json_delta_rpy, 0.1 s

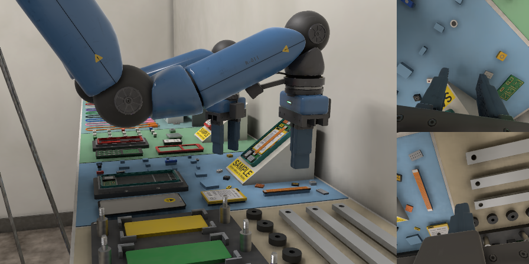R 570 -199 89, 0 0 -100, 0 -100 0, 0. L 524 113 38, -1 -1 -100, 86 51 -1, 44. Base. Camera 224 -891 314, 22 95 -22, 97 -23 0

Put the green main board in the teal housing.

{"left": {"position": {"x": 17.6, "y": 5.4, "z": 0.2}, "rotation": {"roll": 0.2, "pitch": -0.1, "yaw": -4.0}}}
